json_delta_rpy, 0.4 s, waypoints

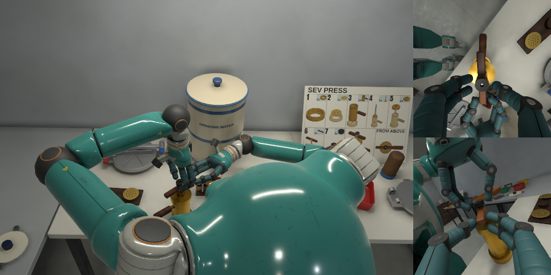R 368 -28 144, -22 97 -4, 92 19 -35, 17, tips 0 -17 145, 12 16 147, -12 17 147. L 357 28 177, 0 0 -100, 99 11 0, 33, tips 0 26 146, 12 -24 146, -12 -25 147. Base. Camera -262 311 906, 66 -40 -64, -51 -86 1

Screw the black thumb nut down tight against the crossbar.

{"right": {"position": {"x": 0.1, "y": 0.0, "z": 0.0}, "grip": 0.14, "thumb": {"thumb_x": 0.0, "thumb_y": 0.3, "thumb_z": -0.1}, "index": {"index_x": 0.0, "index_y": 0.2, "index_z": 0.1}, "middle": {"middle_x": 0.0, "middle_y": -0.4, "middle_z": 0.3}}, "left": {"position": {"x": -0.4, "y": -0.2, "z": -2.2}, "rotation": {"roll": 0.0, "pitch": 0.3, "yaw": 51.8}, "grip": 0.27, "thumb": {"thumb_x": 0.0, "thumb_y": -0.2, "thumb_z": 0.0}, "index": {"index_x": 0.0, "index_y": 0.1, "index_z": -0.1}, "middle": {"middle_x": 0.0, "middle_y": -0.1, "middle_z": -0.1}}, "base": {"forward": -0.1, "left": 0.1, "turn_left": 0.0}}
